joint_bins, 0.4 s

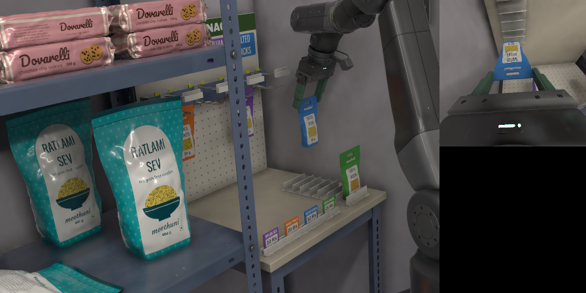R joints 8 32 61 11 68 -30, 666 -106 258, 35 13 -93, -35 94 0, 84. Torso joints 332. Base. Camera -539 658 547, 89 -36 -27, -40 -91 -10

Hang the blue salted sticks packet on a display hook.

121 153 70 124 159 142 191 128 128 128 128
